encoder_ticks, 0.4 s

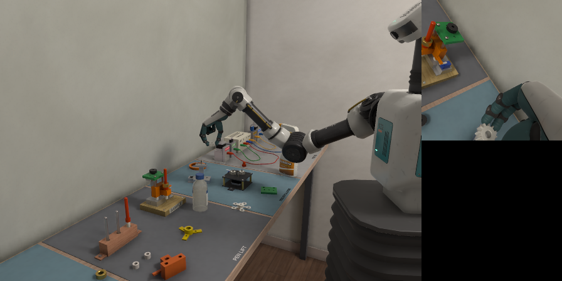R joints 46 33 89 35 -97 -3, 571 -425 211, 0 1 -100, 100 7 0, 21, tips 15 29 124, 24 65 126, 6 65 125, -10 42 56, -22 41 51. Torso joints 402. Base. Camera 449 849 567, 10 -96 -26, -100 -10 -1
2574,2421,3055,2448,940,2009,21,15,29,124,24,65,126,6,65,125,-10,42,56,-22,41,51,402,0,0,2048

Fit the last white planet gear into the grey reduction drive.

2576,2418,3054,2444,939,2008,7,16,38,122,23,60,124,6,61,123,-11,42,56,-21,41,51,402,-21,-17,2031
